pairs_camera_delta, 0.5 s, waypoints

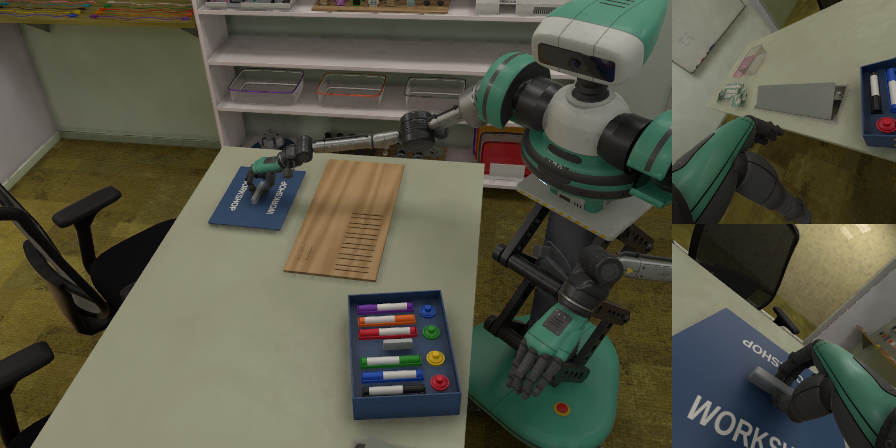R -238 -102 2000, -23 71 66, -95 -31 1, 11, tips 15 35 124, 23 61 125, 7 61 125, -10 40 60, -21 40 54. L 358 256 1161, 5 78 63, 79 -42 45, 96, tips 15 12 123, 21 -106 124, 4 -106 125, -13 -107 122, -28 -104 102. Base. Camera 1196, -6 -77 -63

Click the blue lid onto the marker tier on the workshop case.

R: position x=+1 y=-56 z=-63 rotation rx=-0.1 ry=-0.4 rz=+0.0 grip=-11 thumb thumb_x=+2 thumb_y=+19 thumb_z=-7 index index_x=-1 index_y=-9 index_z=-3 middle middle_x=-1 middle_y=-10 middle_z=-5 ring ring_x=+0 ring_y=+2 ring_z=-4 little little_x=+0 little_y=+1 little_z=-3 | L: rotation rx=+0.3 ry=+0.3 rz=-0.5 | base forward=+0 left=+0 turn_left=+0.0
